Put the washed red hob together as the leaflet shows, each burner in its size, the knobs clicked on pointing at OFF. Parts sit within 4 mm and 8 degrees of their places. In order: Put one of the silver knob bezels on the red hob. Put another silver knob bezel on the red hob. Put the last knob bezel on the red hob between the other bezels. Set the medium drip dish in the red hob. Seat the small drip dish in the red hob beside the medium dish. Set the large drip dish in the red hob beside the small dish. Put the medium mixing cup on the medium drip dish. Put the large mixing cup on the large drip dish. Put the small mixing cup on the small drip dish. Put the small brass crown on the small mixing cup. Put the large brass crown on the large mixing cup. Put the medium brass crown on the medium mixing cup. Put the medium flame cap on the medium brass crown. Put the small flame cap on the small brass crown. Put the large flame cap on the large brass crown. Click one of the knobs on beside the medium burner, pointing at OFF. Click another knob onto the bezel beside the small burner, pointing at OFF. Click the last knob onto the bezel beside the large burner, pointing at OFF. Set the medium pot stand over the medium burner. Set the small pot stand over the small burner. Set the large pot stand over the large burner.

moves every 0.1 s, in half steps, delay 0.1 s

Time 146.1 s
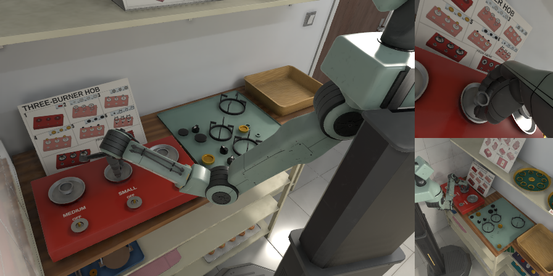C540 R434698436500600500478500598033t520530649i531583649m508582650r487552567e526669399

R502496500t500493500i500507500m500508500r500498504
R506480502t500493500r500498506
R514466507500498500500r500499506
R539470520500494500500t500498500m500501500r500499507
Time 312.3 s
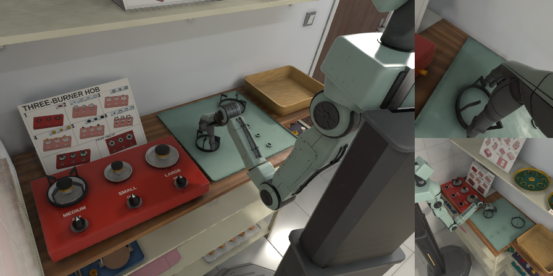C540 R517713505500600502463498593104t518491648i527610651m505619650r483632641e575688410

Rt500495499i500503500
Rt499494498i500503500m500503500r500501500
Ri500503500m500503500r500502500
Ri500503499
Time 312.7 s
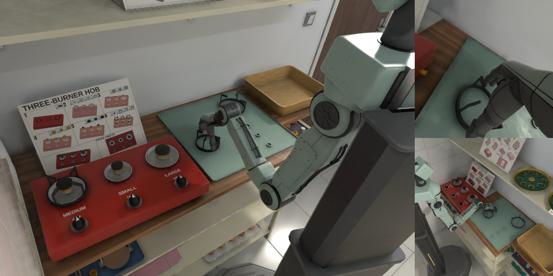C540 R517713505500600502463498593113t518486647i527613651m505624650r483633641e575688410

Ri500504499r500502500
Rr500502500
Ri500500501
Ri500500501r500502499
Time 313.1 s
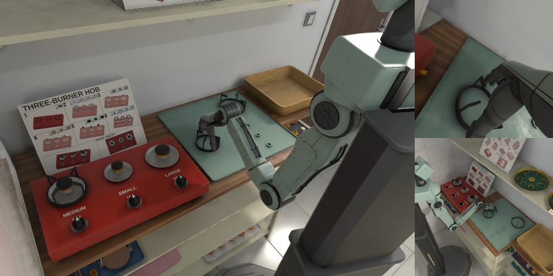C540 R517713505500600502463498593115t517485647i527618651m505626650r482636641e575688410

Ri500502500r500503499
R502502498500498498500i501507498
R504504496500496496500i500505498
R504510498500496496500i500504499r500501500
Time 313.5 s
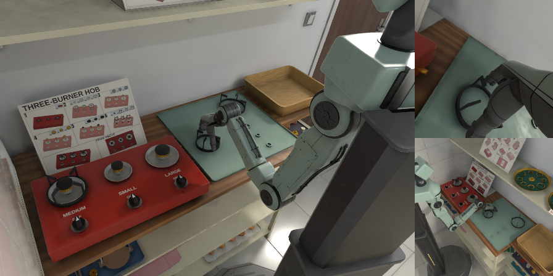C540 R518713505501600502462499592115t518485647i527620651m505626650r482639640e575688410

R502514498500498496500i500503499r500501500
R500516500500500496500i500503499r500502500
R500518500i500504499
R500514500i500503499r500502499
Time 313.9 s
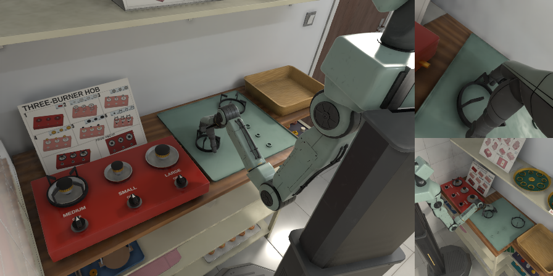C540 R518716505504600501460500592115t518485647i527621651m505626650r482641640e576688409

R500508500i500504499r500502499
R500504498i500504499
R500502498
hold
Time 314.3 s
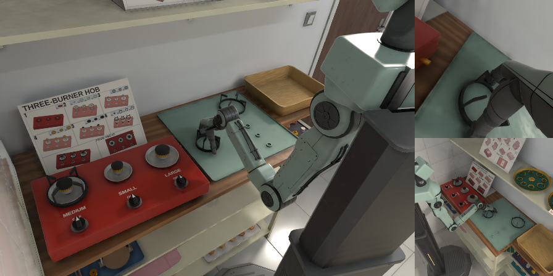C540 R518718504504600502460500592115t518485646i527626649m505626650r482643639e576688409

Rt500501500m501500500
Rt501505502
Rt502502500i500499500
Rt503513503
Rt502510502i500499500
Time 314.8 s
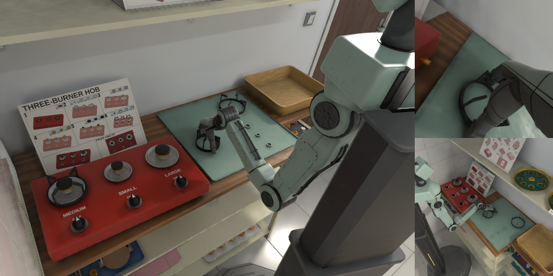C540 R518718504504600502460500592115t518488648i527627648m505626650r482644639e576688409

Rt502514503i500497501
Rt502513502
Rt503513502
Rt503513502i501497501m499499501
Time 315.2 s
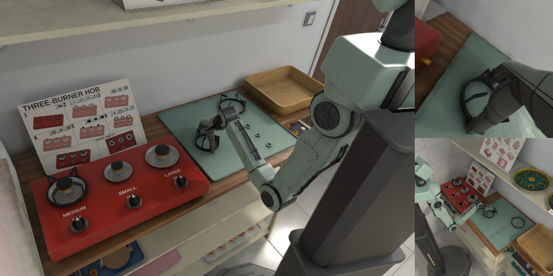C540 R518718504504600501460500592110t521497650i527627648m506627650r482644639e576688409

Rt503514502i501497501m499497501
Rt503515501i501497501m499495501
Ri501497501m499493501
Rt502513501i500497501m500493501
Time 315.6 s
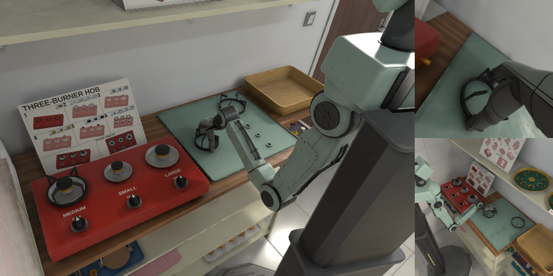C540 R518718504504600501460500592108t523501650i528629647m505628650r482644639e576688409

hold
Ri499496502m501496500
Rm502494500
Ri499496502
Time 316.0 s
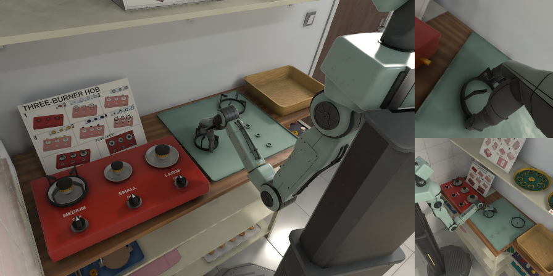C540 R518718504504600501460500592109t525502650i528630647m505629649r482644639e576688409

Rm503491501
Ri499495502m502489501
Ri498493502
R500502500
Rt499502498i500497501m499497501
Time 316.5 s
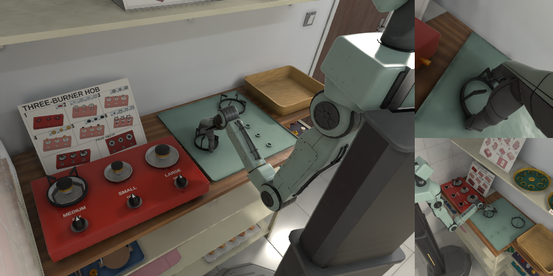C540 R518718504503600501460500592108t525501650i527629648m506628649r482644639e576688409

Rt499506499i500496502m498496502
Rm498494502
Rt500507500i501496502m499493502
Ri501494502m500492501
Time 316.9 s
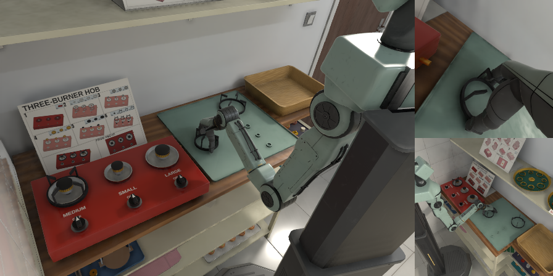C540 R518718504503600502460500592109t525499649i527628648m504626650r482644639e576688409

Rt500507499i501494502m502493500
Ri501495502m503494500
hold
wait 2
R500498500
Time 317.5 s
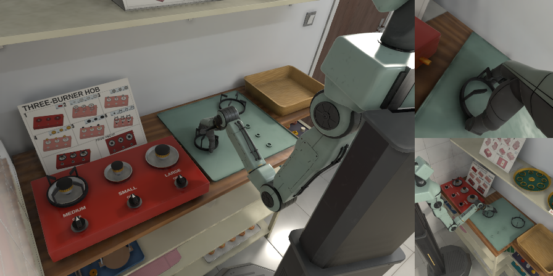C540 R518718504503600502460500592108t526500648i529628648m506627650r482644639e576688408

R500494500
R500490500
R500486502
R500486502
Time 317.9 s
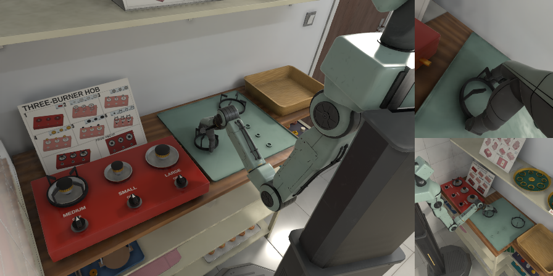C540 R518717504504600501460500592108t526500648i529628648m506627650r482644639e576688409

R500486500
R500484500
R500484500
R500488500
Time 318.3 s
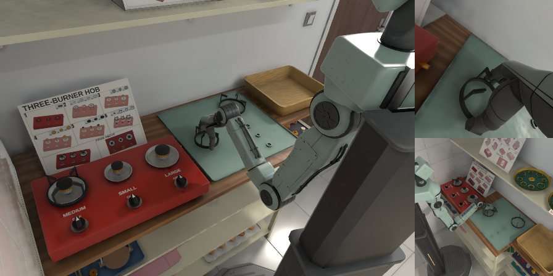C540 R518714505504600501460500592108t526500648i529628648m506627650r482644639e575688410

R500492500
R500494500
hold
hold
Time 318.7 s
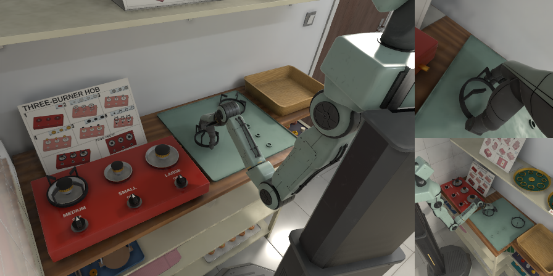C540 R518713505504600501460500592108t526500648i529628648m506627650r482644639e575687410

hold
R500492500
R500484500
R498476498
R498470498500498500500
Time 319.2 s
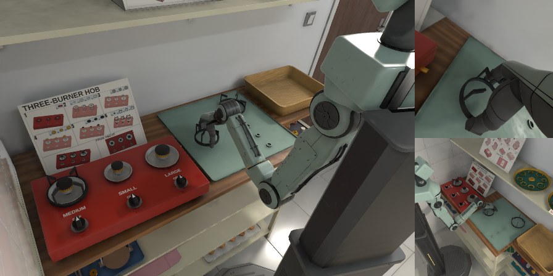C540 R518710505504600502460500592108t526500648i529628648m506627650r482644639e575687411

R498458496
R496450494
R492444492500498500500
R487440489500496500500
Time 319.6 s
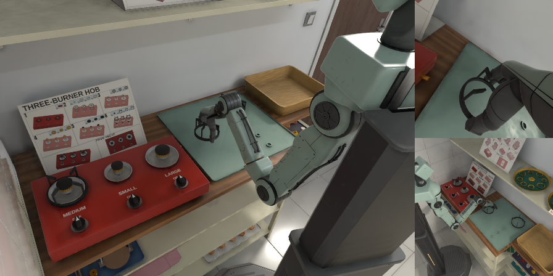C540 R517701504503600502460500591108t526500648i529628648m506627650r482644639e573687414

R483442483500496500500
R481450481500496500500
R481460479500494500500
R481468479498494500500
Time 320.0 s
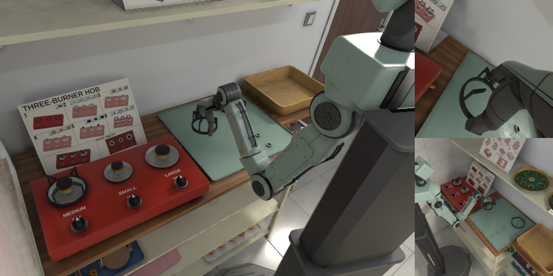C540 R513689500503600502456499590108t526500648i529628648m506627650r482644639e569685418

R483478483498496500500
R487486489
R494494494
hold
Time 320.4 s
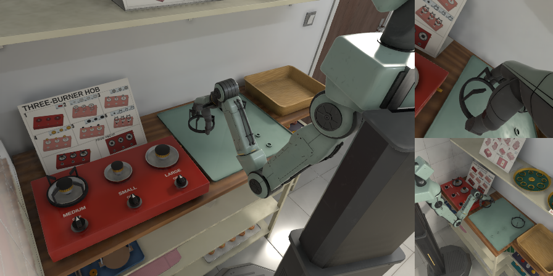C540 R510685496503600502454500589108t526500648i529628648m506627650r482644639e566684419

hold
R494498494500498500500
R485498487
R475498479
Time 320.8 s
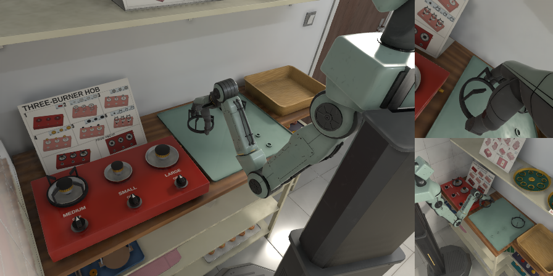C540 R509685496503600502453500588108t526500648i529628648m506627650r482644639e566684419

R466498472500498502500
R458498462
R452498457500496502500
R441498451
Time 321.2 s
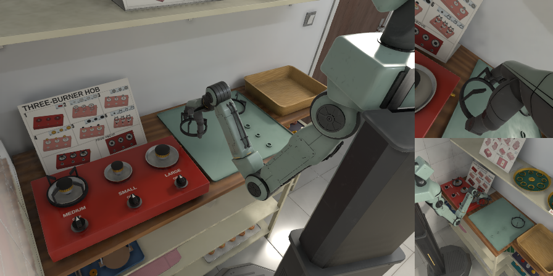C540 R501685488502600502452500588108t526500648i529628648m506627650r482644639e563684417

R435500445500496500500
R431500442500496502500
R429498440500496502500
R429498440500494502500
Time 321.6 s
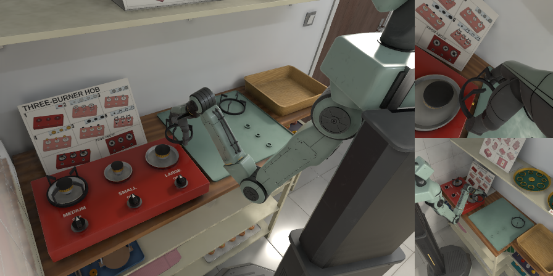C540 R486685476502600502450499587108t526500648i529628648m506627650r482644639e558684413

R427498440
R427498440498496502500
R429498440498494502500
R428498438
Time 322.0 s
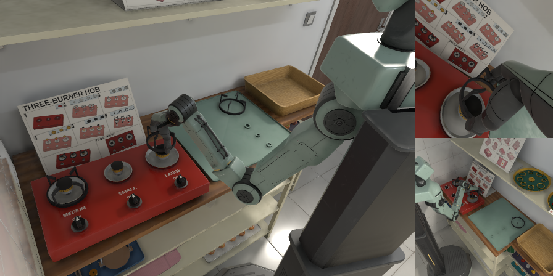C540 R469685463501600502447499585108t526500648i529628648m506627650r482644639e551682410

R428498438500496502500
R427496440500494502500
R429498442
R433498444500496502500
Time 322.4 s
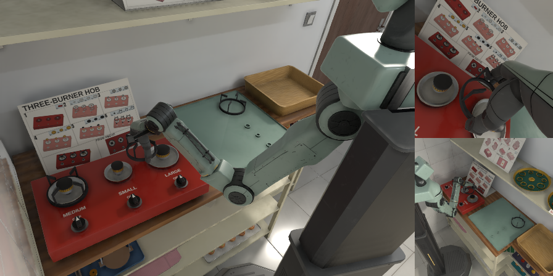C540 R453685449501600502444498583108t526500648i529628648m506627650r482644639e542679406

R439498449500496502500
R447502455498496502500
R456506462
R469512474500498504500
